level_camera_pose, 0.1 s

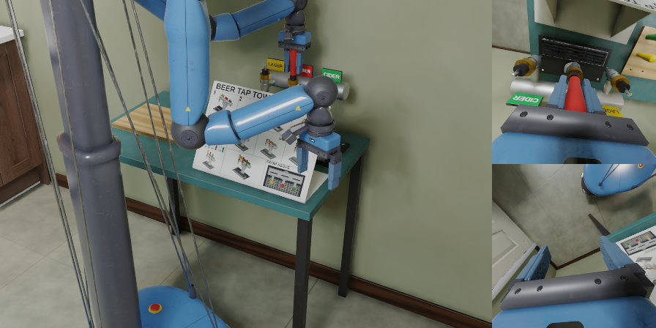R 174 729 1195, 2 100 0, -64 1 76, 94. L 154 663 1763, 1 100 0, -87 1 50, 29. Base. Camera 969, 0 50 86, 100 1 0
R543682549502600500436501576094 L539666691501600500413501550029 B500500500

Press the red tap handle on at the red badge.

R544682549502600500436501576094 L538666691500600500413500550000
